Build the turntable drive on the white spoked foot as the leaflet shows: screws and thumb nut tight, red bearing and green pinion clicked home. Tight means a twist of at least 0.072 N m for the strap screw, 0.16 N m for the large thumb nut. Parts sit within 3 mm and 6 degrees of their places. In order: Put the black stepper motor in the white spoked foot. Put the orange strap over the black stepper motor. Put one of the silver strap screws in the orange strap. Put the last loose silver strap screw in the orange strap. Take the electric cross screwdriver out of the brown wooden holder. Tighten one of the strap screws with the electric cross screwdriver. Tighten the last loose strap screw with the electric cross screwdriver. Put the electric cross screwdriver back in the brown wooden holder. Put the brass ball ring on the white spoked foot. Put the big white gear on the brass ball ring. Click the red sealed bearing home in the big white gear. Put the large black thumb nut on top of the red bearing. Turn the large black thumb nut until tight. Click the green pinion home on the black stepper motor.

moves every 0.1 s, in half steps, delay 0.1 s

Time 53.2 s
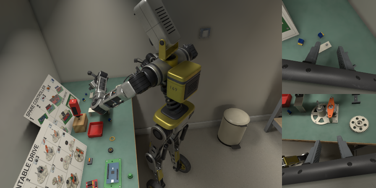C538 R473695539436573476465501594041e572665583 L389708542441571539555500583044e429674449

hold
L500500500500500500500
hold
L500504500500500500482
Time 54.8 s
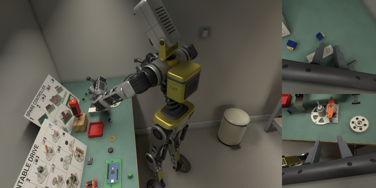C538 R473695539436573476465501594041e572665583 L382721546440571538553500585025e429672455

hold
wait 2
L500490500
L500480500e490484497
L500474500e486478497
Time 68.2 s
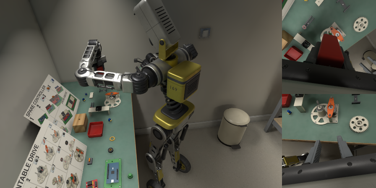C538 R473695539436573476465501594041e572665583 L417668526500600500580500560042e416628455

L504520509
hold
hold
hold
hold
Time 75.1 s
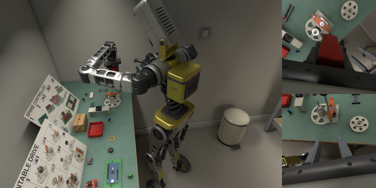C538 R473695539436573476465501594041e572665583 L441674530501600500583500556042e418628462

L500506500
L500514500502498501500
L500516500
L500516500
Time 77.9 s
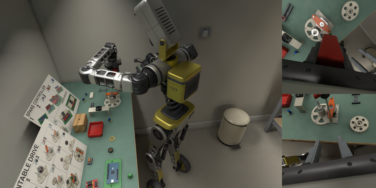C538 R473695539436573476465500594041e572665583 L441676530500600500582500558042e418629462

hold
hold
hold
hold
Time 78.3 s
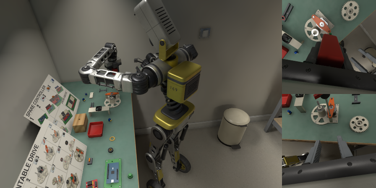C538 R473695539436573476465500594041e572665583 L441676530500600500582500558042e418629462

L500514500
hold
L500514500
hold
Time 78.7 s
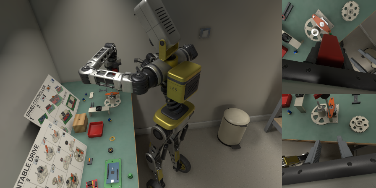C538 R473695539436573476465500594041e572665583 L441676530500600500581500559042e418629462

hold
hold
hold
hold
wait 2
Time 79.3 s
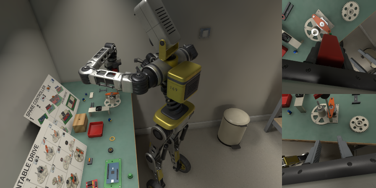C538 R473695539436573476465500594041e572665583 L441676530500600500581500559042e418629462

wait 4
L497486496500502500500
L490458488500500500500
L473430465500490500500
L458414443498480504500
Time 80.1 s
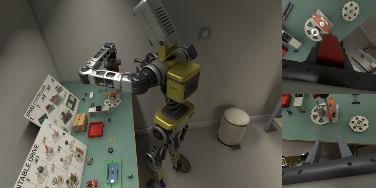C538 R472695539436573476465501594041e572665583 L441676530501600501581499559042e418629461

L449440430500472500500
L440456425500468500500
L435470418498466499500
L435482413498466499500
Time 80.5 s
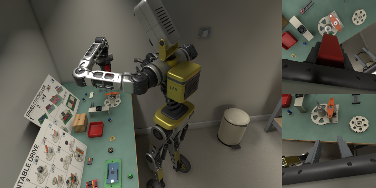C538 R472695539436573476465501594041e572665583 L429660515500600501568499574042e415623446

L434492412500464500500
L434498415500464500500
L435500413500464500500e512504418
L434498412499464502500e517500423
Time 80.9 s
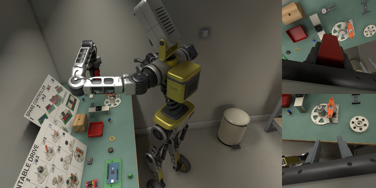C538 R472695539436573476465501594041e572665583 L415658496500600501546499589042e415624427

L433500414499464502500
L434504415498464499500
L434512415498466499500
L435518418500466500500
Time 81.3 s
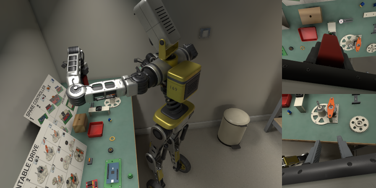C538 R473695539436573476465501594041e572665583 L402658480500600501523499597042e419625411

L443526424500470500500
L453532436499474502500
L468538458499482502500
L484538480
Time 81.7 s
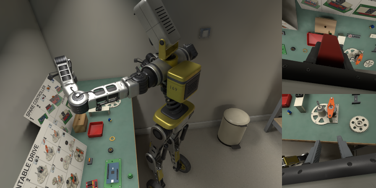C538 R472695539436573476465501594041e572665583 L388664461500600500497500600042e424628401

L495524493500498500500
hold
hold
hold
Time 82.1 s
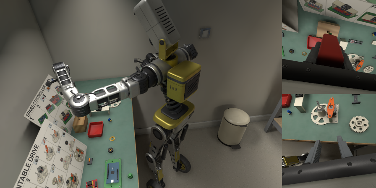C538 R473695539436573476465501594041e572665583 L385670458500600500493500600042e425629399

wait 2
L504494497500496500500
L508492493500494500500
L507500495
L503512499
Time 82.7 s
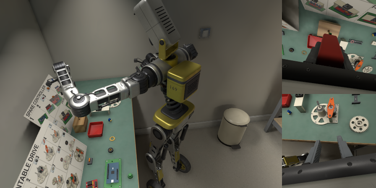C538 R472695539436573476465501594041e572665583 L386669457500600500490500600042e425629399

L500520500
L500522500
L500530500
L500538500
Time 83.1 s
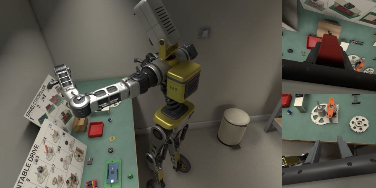C538 R473695539436573476465501594041e572665583 L386673457500600500490500600042e426630398

L500560500
L498578499
L496556498
L503522499
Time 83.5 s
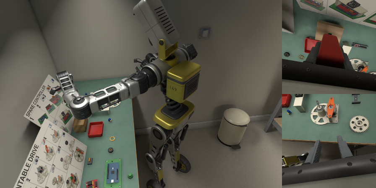C538 R472695539436573476465501594041e572665583 L386685457501600500490500600042e426631397

L502508501
hold
hold
hold
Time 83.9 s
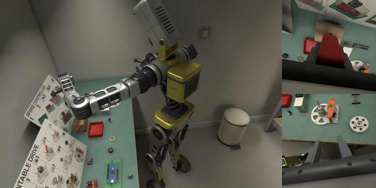C538 R472695539436573476465501594041e572665583 L386687457500600500490500600042e426632397

hold
L500498500
L500500500500500500524
hold
hold
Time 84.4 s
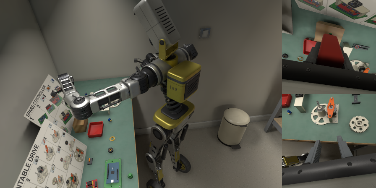C538 R473695539436573476465501594041e572665583 L386687457500600500490500600043e426632397

hold
L500488500
L500466500
L500444500
